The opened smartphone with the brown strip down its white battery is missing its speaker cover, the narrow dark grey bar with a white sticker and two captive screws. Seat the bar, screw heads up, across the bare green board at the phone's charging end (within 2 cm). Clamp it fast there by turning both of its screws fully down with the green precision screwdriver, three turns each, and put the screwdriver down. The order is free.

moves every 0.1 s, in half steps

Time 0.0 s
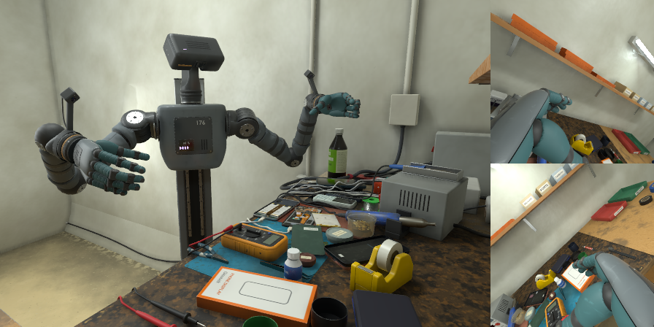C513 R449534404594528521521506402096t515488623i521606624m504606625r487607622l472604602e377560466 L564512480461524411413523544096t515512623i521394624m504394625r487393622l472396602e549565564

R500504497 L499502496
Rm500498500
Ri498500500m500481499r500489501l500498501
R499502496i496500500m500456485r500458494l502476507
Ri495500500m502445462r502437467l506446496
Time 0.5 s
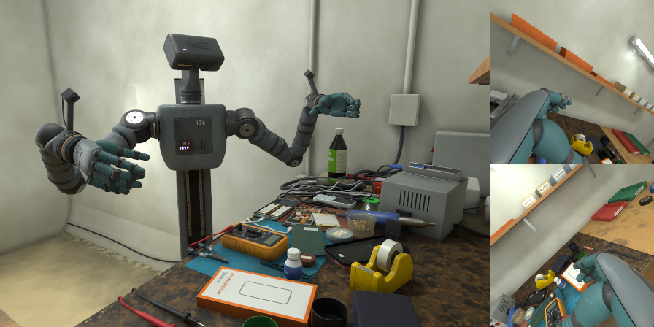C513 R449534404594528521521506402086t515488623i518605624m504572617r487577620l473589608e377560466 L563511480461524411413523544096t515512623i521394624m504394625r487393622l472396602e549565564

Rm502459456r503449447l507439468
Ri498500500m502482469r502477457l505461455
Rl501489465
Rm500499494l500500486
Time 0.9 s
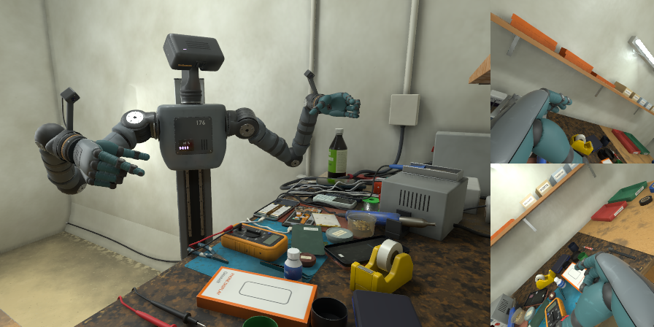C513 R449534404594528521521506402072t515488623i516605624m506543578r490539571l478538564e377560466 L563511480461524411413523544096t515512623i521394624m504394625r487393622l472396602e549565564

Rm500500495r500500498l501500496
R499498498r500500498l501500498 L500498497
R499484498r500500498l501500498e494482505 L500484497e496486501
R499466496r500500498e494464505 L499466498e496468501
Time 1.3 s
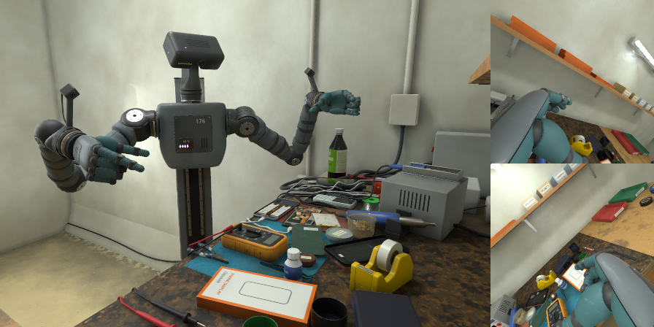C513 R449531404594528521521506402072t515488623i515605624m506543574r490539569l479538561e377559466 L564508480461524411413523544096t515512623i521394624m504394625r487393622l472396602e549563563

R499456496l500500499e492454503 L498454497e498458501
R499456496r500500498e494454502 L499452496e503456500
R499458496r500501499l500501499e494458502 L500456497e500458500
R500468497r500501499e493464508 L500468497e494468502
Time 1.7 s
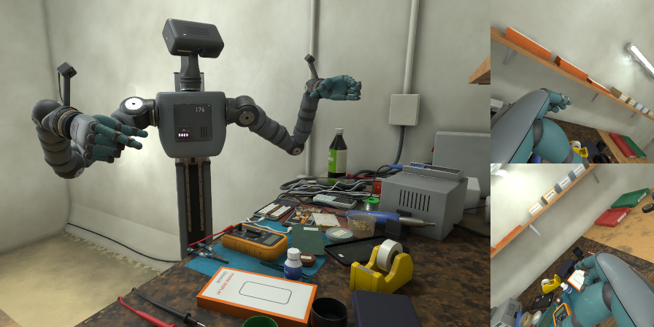C513 R449521404594528521521506402072t515488623i515605624m506543574r490540567l479539560e377549465 L564498480461524411413523544096t515512623i521394624m504394625r487393622l472396602e550552563

R499482498e493474510 L499482496e485480504
L499496496
R499504496
hold
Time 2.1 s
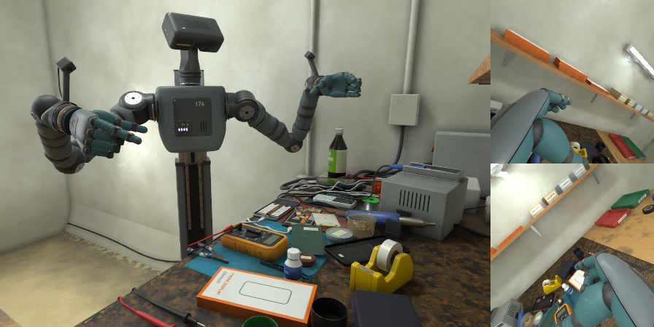C513 R449520404594528521521506402072t515488623i515605624m506543574r490540567l479539560e377545466 L563497480461524411413523544096t515512623i521394624m504394625r487393622l472396602e549550564

hold
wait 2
R502500496503500498500
R508496497505500494500
R513492497507500490500
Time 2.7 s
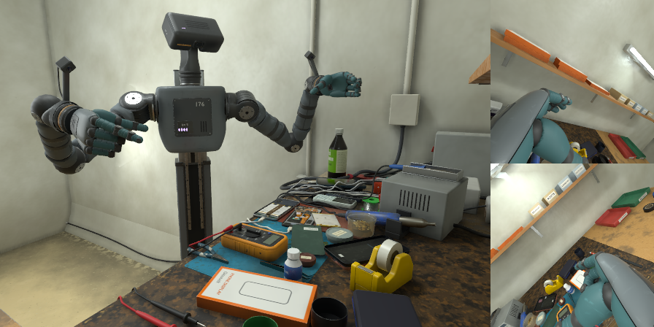C513 R450519404594526522521507402072t515488623i515605624m506543574r490540567l479539560e378546466 L563496480461524411413523544096t515512623i521394624m504394625r487393622l472396602e549550564

R516486498511500484500e494500502
R519482498515500481500e494498502
R522478499519500478500e498500501
R527476499522500473500e503502500
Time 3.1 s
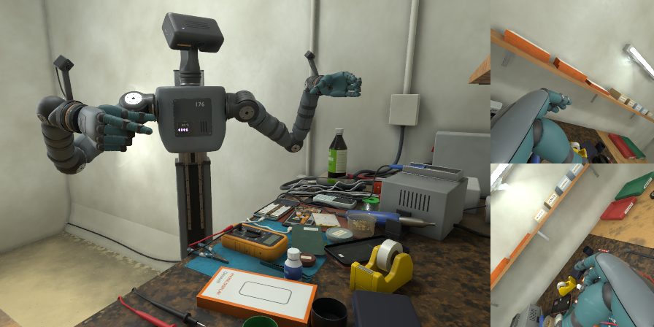C513 R455514405597510524522515404072t515488623i515605624m506543574r490540567l479539560e379545465 L563496480461524411413523544096t515512623i521394624m504394625r487393622l472396602e549550563

R529472498527500469500e504504499
R530468500532498466500e506504498
R532464499535496463500e508502497
R532462499540494460500e509500496
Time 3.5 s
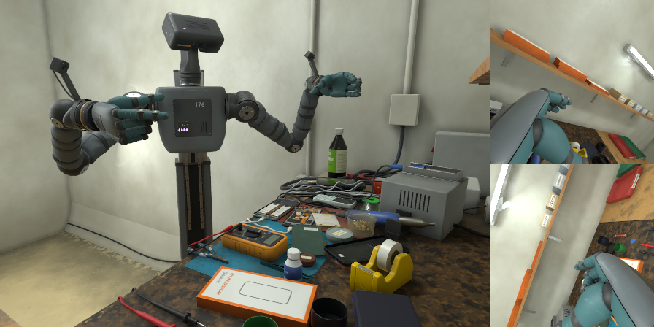C513 R461505405595480524529530409072t515488623i515605624m506543574r490540567l479539560e382546463 L563496480461524411413523544096t515512623i521394624m504394625r487393622l472396602e549550563

R530460497544492459500e510502497
R529460495550490457500e512502496
R530460493555488453500e512502496
R528462491559486452500e514502495
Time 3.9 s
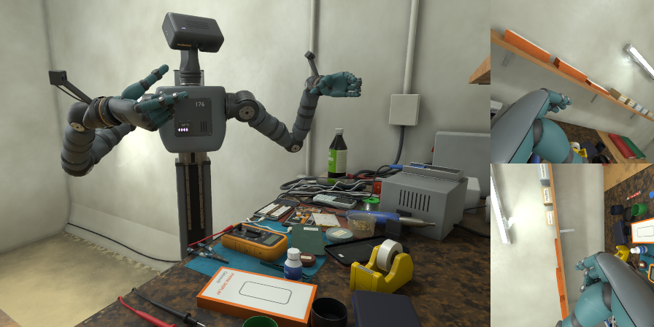C513 R468494405580442516549547427072t515488623i515605624m506543574r490540567l479539560e386546461 L564497480461524411413523544096t515512623i521394624m504394625r487393622l472396602e549550564

R527466489564484451500e514502495
R525472486567480449500e514500495
R525478483571478448500
R527486479574476449500
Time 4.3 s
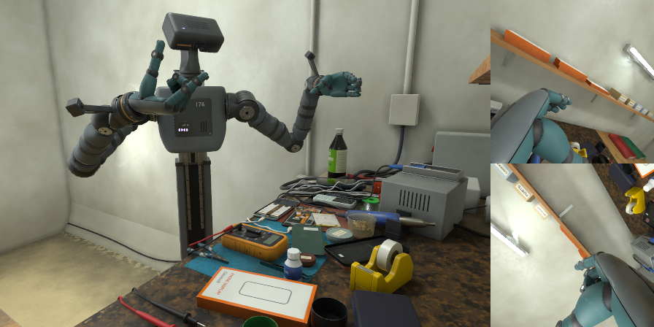C513 R473485402551415488577552462072t515488623i515605624m506543574r490540567l479539560e392547459 L564496480461524411413523544096t515512623i521394624m504394625r487393622l472396602e549550564

R530494480577472449500
R531506479581470448500
R534514479583468447500
R538522481584468446500
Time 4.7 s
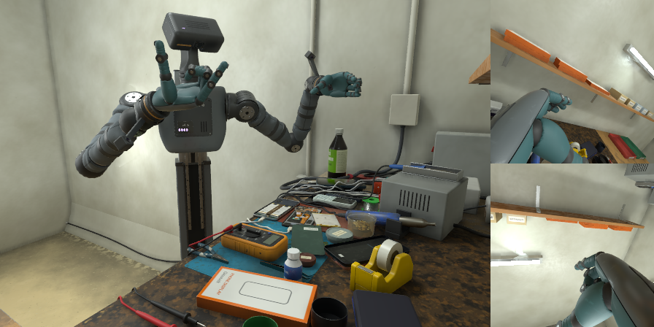C513 R479485396524420445597525507072t515488623i515605624m506543574r490540567l479539560e398547458 L564497480461524411413523544096t515512623i521394624m504394625r487393622l472396602e549550564

R542534483586468447500
R547544486588468448500e518490491
R552550493588468448500e517486489
R553554500588470448500e521488491
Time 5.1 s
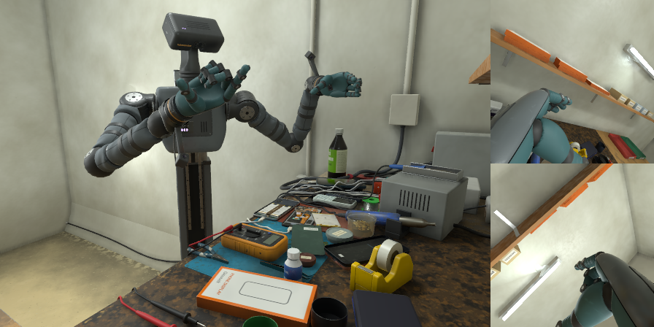C513 R489495393517462409591472529072t515488623i515605624m506543574r490540567l479539560e405545456 L564497480461524411413523544096t515512623i521394624m504394625r487393622l472396602e549550564

R555564506590474449500e522490493
R557568515590478449500e525488493
R557572522588482450500e526490495
R553572527588486453500e526490495
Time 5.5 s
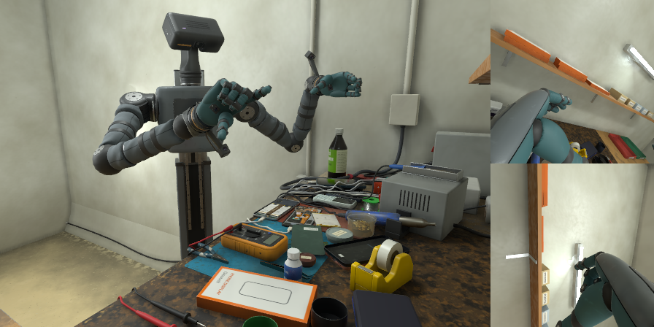C513 R503511396530517406567426508072t515488623i515605624m506543574r490540567l479539560e411544455 L564496480461524411413523544096t515512623i521394624m504394625r487393622l472396602e549550564

R548576534584490456500e525490496
R545574539581496458500e526490498
R540574542581504461500e529490498
R534574545576508465500e529490498
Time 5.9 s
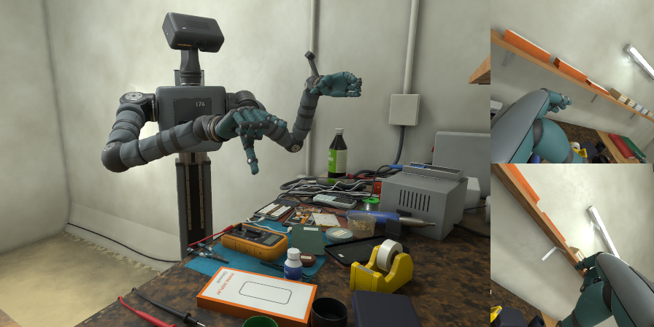C513 R513529406545557431541419459072t515488623i515606624m506543574r490540567l479539560e417542454 L564497480461524411413523544096t515512623i521394624m504394625r487393622l472396602e549550564

R528572547571514468500e527490499
R520570545568518471500e527488499
R512568546563522474500e527488499
R506564544557526479500e526490501
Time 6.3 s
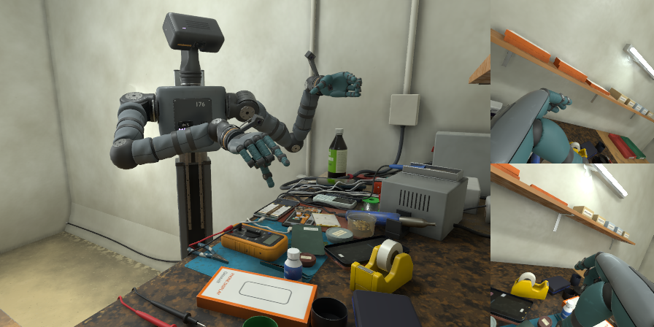C513 R519544418553574459516444419072t515488623i515606624m506543574r490540567l479539560e423540454 L564497480461524411413523544096t515512623i521394624m504394625r487393622l472396602e549550564

R499560541549530482500e527490502
R495556539543532484500e527488502
R488552537540534487500e524488502
R483548533534534489500e522490503
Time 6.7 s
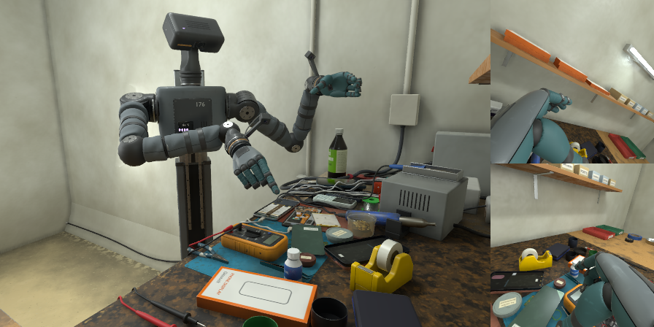C513 R518557428555579472489474404072t515488623i515606624m506543574r490540567l479539560e428538455 L564497480461524411413523544096t515512623i521394624m504394625r487393622l472396602e549550564

R480544530528534491500e522490503
R478538527524532495500e522490503
R477534523519532495500e521492504
R475530519515530496500e518492504
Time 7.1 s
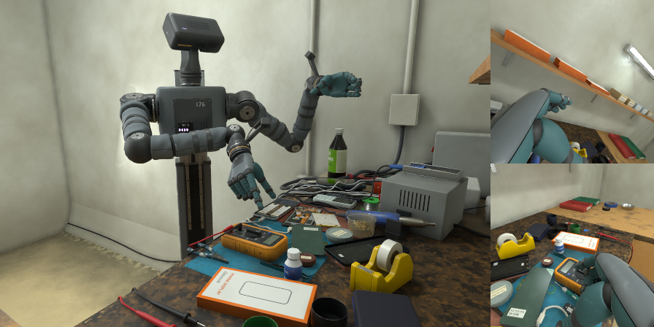C513 R513565435553581473464492407072t515488623i515606624m506543574r490540567l479539560e432536455 L564496480461524411413523544096t515512623i521394624m504394625r487393622l472396602e549550563

R475524517512528499500e518492504
R477520515509526498500e515492503
R477518513506522498500e515494503
R480514510504520499500e512494503
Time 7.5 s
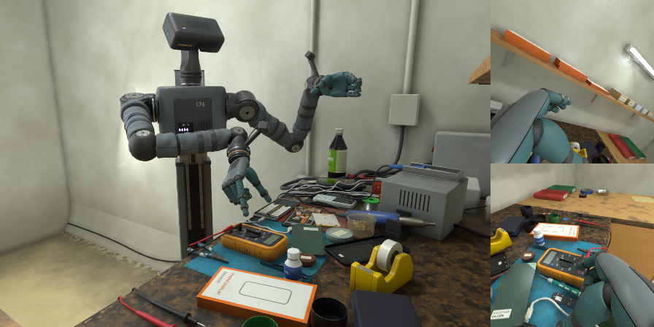C513 R507569438548581468446499416072t515488623i515606624m506543574r490540567l479539560e434535456 L564497480461524411413523544096t515512623i521394624m504394625r487393622l472396602e549550563

R483512508503516500500e512494503
R484508505500514500500e511498504
R487506503500510500500e507498502
R491506502500506500500e507498502
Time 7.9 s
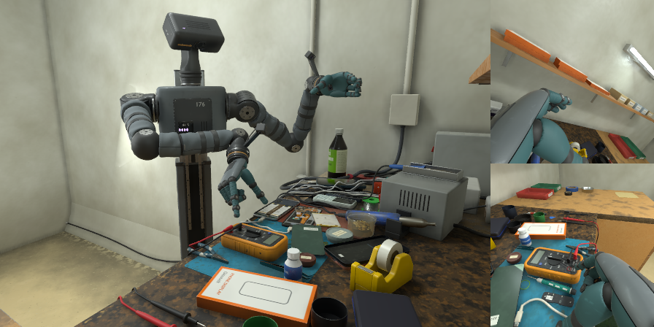C513 R504570440545582464438500422072t515488623i515606624m506543574r490540567l479539560e436534456 L564496480461524411413523544096t515512623i521394624m504394625r487393622l472396602e549549563

R496506501500504500500e507498502
R499504498
hold
hold
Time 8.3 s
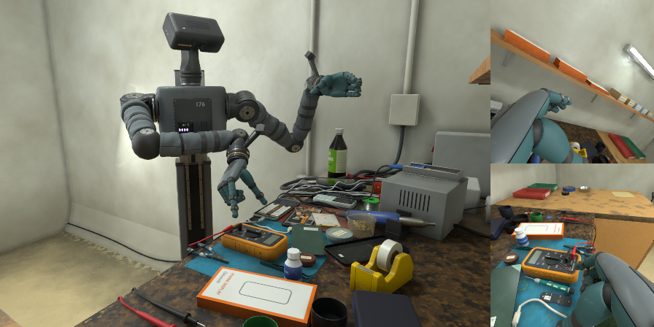C513 R504571440544582463436500423072t515488623i515606624m506543574r490540567l479539560e436534456 L564497480461524411413523544096t515512623i521394624m504394625r487393622l472396602e549549564

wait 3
R498504497
R498506497
hold
R499504496
hold
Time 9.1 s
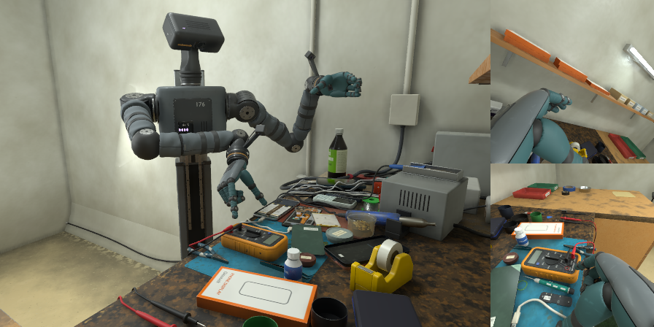C513 R503571440544582463436500423072t515488623i515606624m506543574r490540567l479539560e436534456 L564497480461524411413523544096t515512623i521394624m504394625r487393622l472396602e549549564

Rt500503501i500498501
Rt500508501i500492501
R500504497t500511501i500488501
R502504496t500512500i500489500
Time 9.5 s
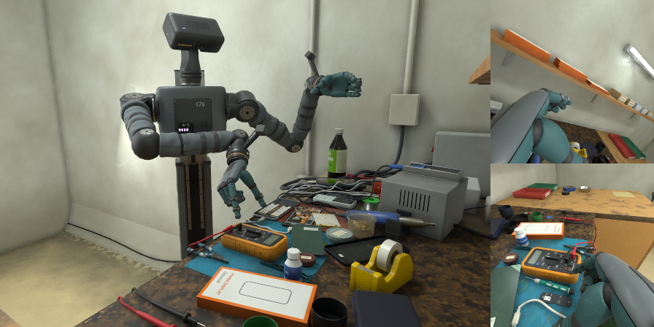C513 R503571440544582463436500423056t515497624i515594626m506543574r490540567l479539560e436534456 L564497480461524411413523544096t515512623i521394624m504394625r487393622l472396602e549549564

R502504496t500510497i500493498
R504506495t500510491i500492490
R505506496t500513483i500488483
R505506496503500500500i501489484
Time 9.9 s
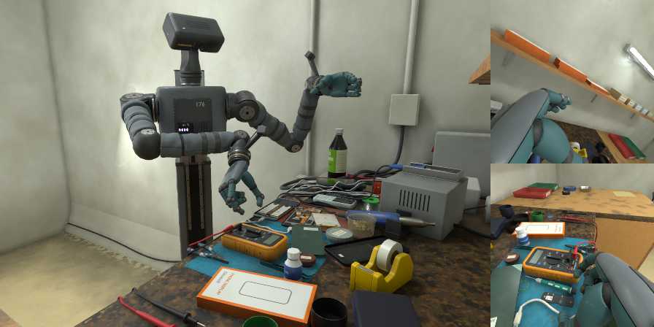C513 R504572439544582463436500423034t516513612i516580613m506543574r490540567l479539560e437534456 L564497480461524411413523544096t515512623i521394624m504394625r487393622l472396602e549549564

R504506495t501510490i501490491
R502506493500502500500t501511497i501490498
R504508495t501511499i501489500
R505508494t500503500i500499500r500500499
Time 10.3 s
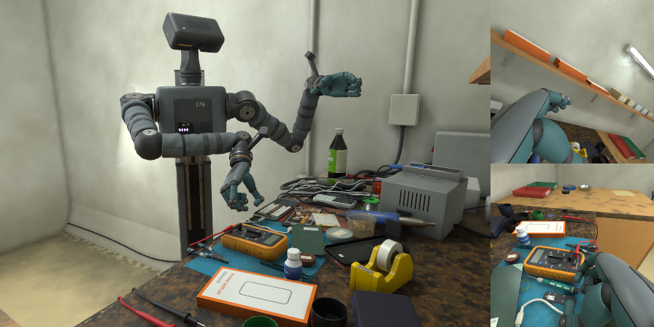C513 R505573439544582463436500423015t517525606i517567608m506543574r490540567l479539560e438534457 L564497480461524411413523544096t515512623i521394624m504394625r487393622l472396602e549549564

R505506494t500505498i501495497m500500498r500500497l500500498
R505506494t500497500i500497500m500500501r500500499l500500499
R505508494t500501500m500500501r500500501l500500501e505510506
R505508494t501502501l500500501e507516510
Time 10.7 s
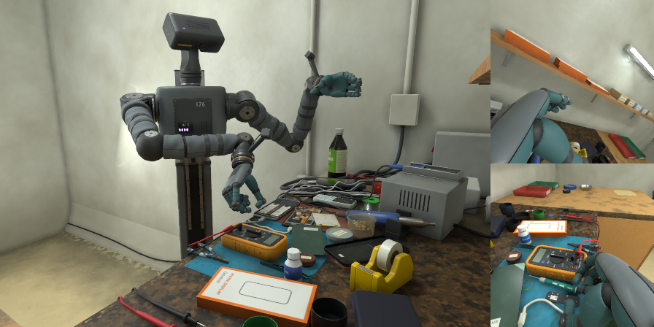C513 R507574438544582463436500423014t517525606i517565608m506543574r490540566l479539560e438535458 L564497480461524411413523544096t515512623i521394624m504394625r487393622l472396602e549549564

R505508494e506512508
R507508492t501504499i501495498m500500499r500500499e508506507
R507508492502502499500t501509496i502490495m500500497r500500497l501500497
R507508492t500501500i500501500m500501500r500501500l501500500
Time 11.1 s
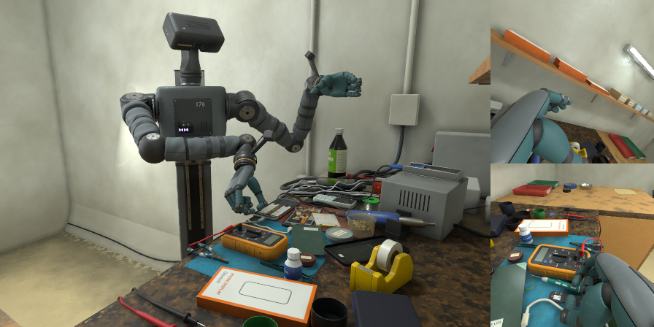C513 R508575437544582463435500424003t518533604i519559605m506543572r490540565l479539558e439537459 L564496480461524411413523544096t515512623i521394624m504394625r487393622l472396602e549549564

R508510494t500498501r500500501
R508510494
R507510492m500500501
R502516493
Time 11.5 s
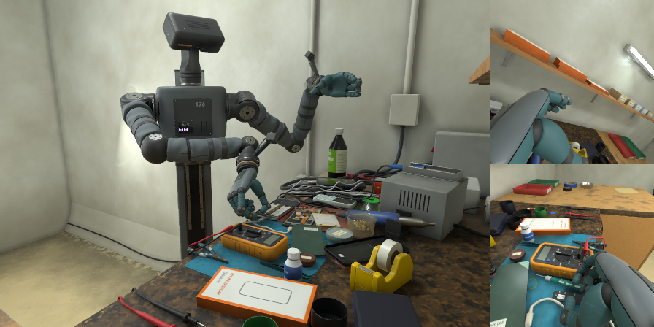C513 R510577436544582463435500424010t518529606i518565608m506544574r490540566l479539560e441537460 L564497480461524411413523544096t515512623i521394624m504394625r487393622l472396602e549549563

R499526496
R495530494
R492528489e490524507
R485516481e487520503
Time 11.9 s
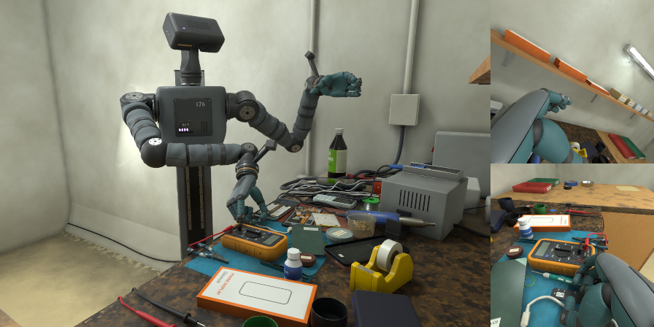C513 R509581435544582463435500424010t518529606i518563607m506544574r490540566l479539560e440541461 L564496481461524411413523544096t515512623i521394624m504394625r487393622l472396602e549549564

R477512473
R472510463
R471508462i499505502
R475506467i498505502 L498502494
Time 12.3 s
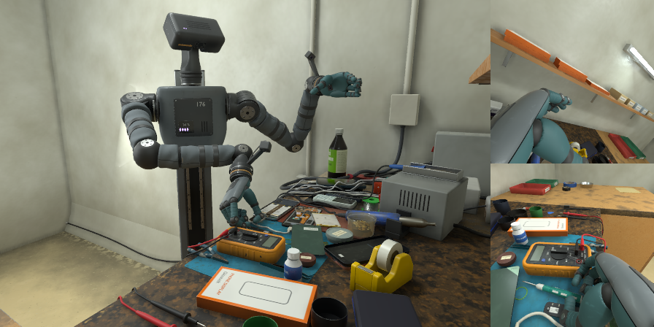C513 R505581429543582462435500424009t518529606i518562606m506544574r490540566l479539560e435541459 L564497480461524411413523544096t515512623i521394624m504394625r487393622l472396602e549549564

R478504474i498506503
R485504484
R493506490i499506502
Ri499505501
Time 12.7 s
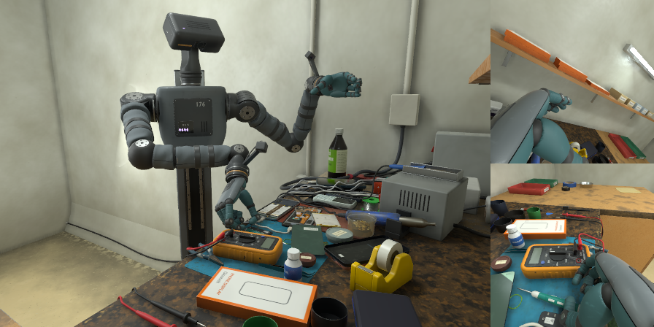C513 R503580427544582463435500424010t518529606i517565608m506544574r490540566l479539560e432541458 L564497480461524411413523544096t515512623i521394624m504394625r487393622l472396602e549549564

hold
hold
L496502495
Ri499503501
hold
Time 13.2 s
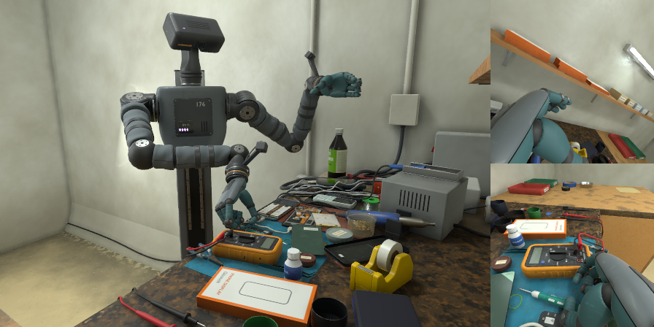C513 R503580427544582463435500424011t518529606i517566608m506544574r490540566l479539560e432541458 L564497480461524411413523544096t515512623i521394624m504394625r487393622l472396602e549550563

R501508502
R509512508
R510520510
R509524508i500499499
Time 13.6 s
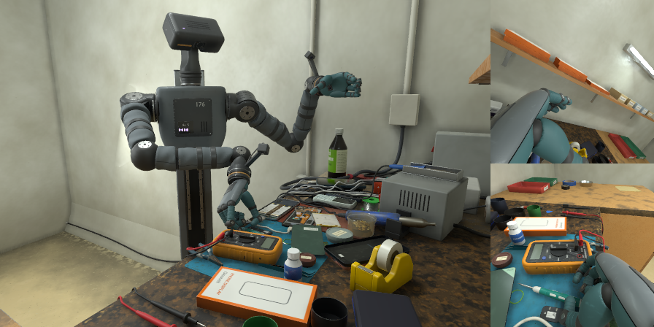C513 R504583429543582463435500424012t518529606i517568609m506544574r490540566l479539560e434542459 L563497480461524411413523544096t515512623i521394624m504394625r487393622l472396602e549550563

R504526505i501497499
R500524500
hold
R499514498
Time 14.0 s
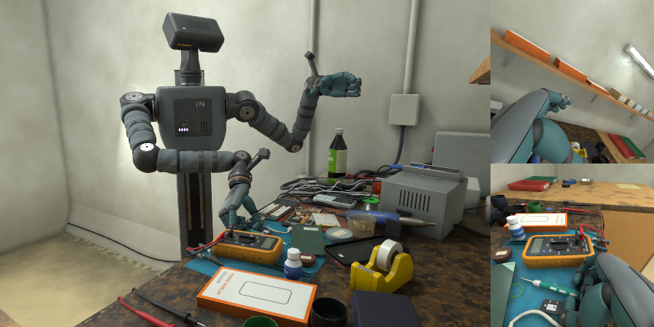C513 R505585429544582463435500424011t518529606i518566608m506544573r490540566l479539560e435544460 L563497481461524411413523544096t515512623i521394624m504394625r487393622l472396602e549550563

L500502493
R500514500501502502500t499499501m500500502
Rm500500503
Rt498499502
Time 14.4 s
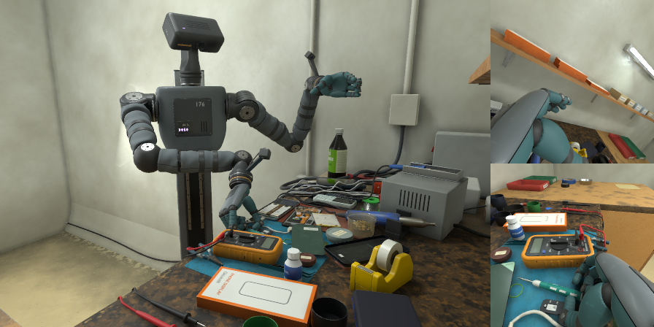C513 R505585429543582462434500425010t518530606i518566608m506544573r490540566l479539560e435544460 L564497480461524411413523544096t515512623i521394624m504394625r487393622l472396602e549550563

Rt499501501i500497500
R500510500t499504501i500495500m500500502
R499508498i500495500m500500501
R499506498t499503500i500494500
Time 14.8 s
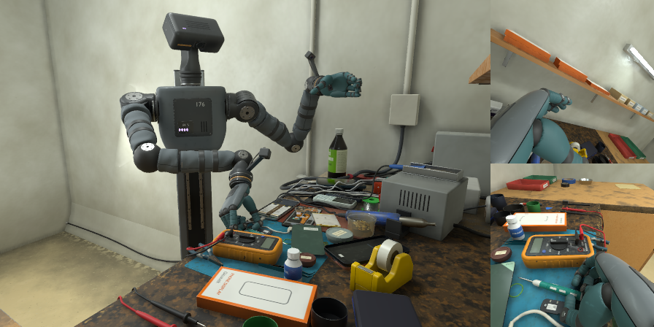C513 R505585429543582463434500425006t518532607i518561608m506544573r490540566l479539560e435544460 L564497480461524411413523544096t515512623i521394624m504394625r487393622l472396602e549550563

R499506498t499498500i501494500
Ri501494500
R499504498i501494500
Rt499500500i500499499 L499502498
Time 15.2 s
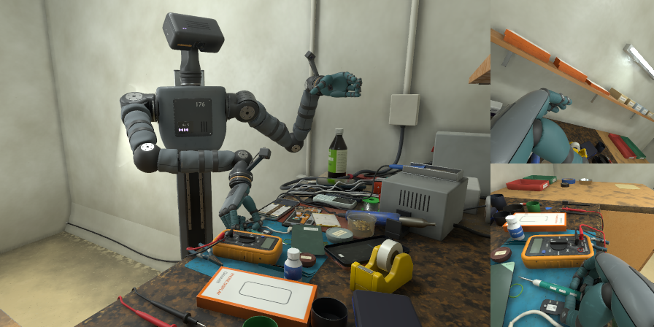C513 R505585429543582463434500425004t518531606i519555609m506544574r490540566l479539560e435544460 L564497480461524411413523544096t515512623i521394624m504394625r487393622l472396602e549549563

Rt500503499i500498498m500500499r500500499l500500499
Rt500504498i500497497m500500497r500500497l500500497
hold
R500504497t500502499i501496498m500500497r500500497l501500497
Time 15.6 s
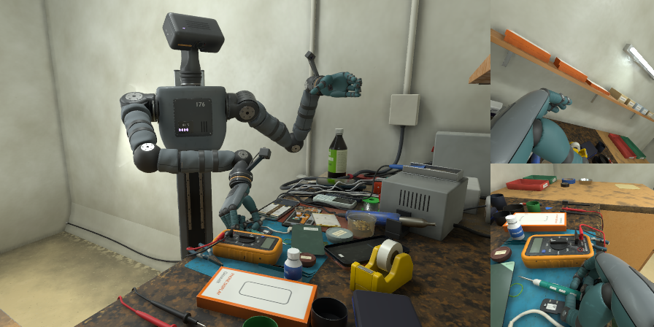C513 R505585430543582463434500425002t518532606i519555608m506544571r490540564l479539557e435544460 L564497480461524411413523544096t515512623i521394624m504394625r487393622l472396602e549550564

Ri501497498m500500497r500500497
Rm500500497r500501498l500501498
R500506497i500497499
Rt499501499r500501499
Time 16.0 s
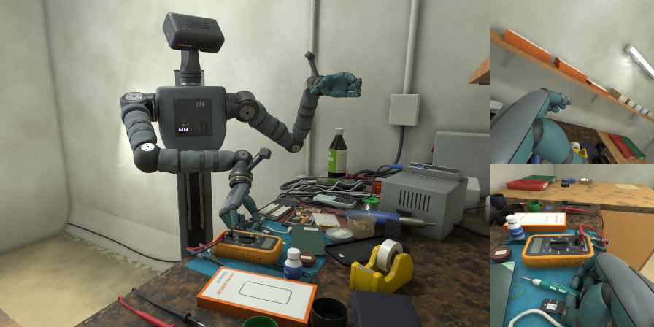C513 R505585430543582463434500425002t518533607i519556608m506544568r490540561l479540555e435544460 L564497480461524411413523544096t515512623i521394624m504394625r487393622l472396602e549550563

hold
hold
R497490500t499501499i501495498
R493476500500498500500t499502499i501495497m500500499r500501499l500500499
